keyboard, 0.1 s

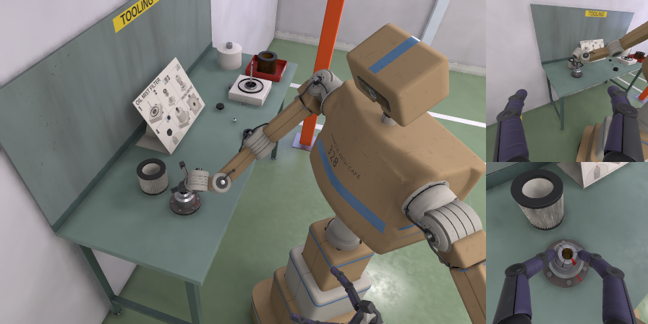R -199 1068 913, -34 76 55, 85 0 52, 34, tips 0 -25 145, 0 25 146. L 193 773 348, -67 28 69, 70 -6 71, 126, tips 0 75 146, 0 -74 147. Base. Camera 2032, 2 71 70, 100 -3 0

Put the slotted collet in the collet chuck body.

R> f6 x14
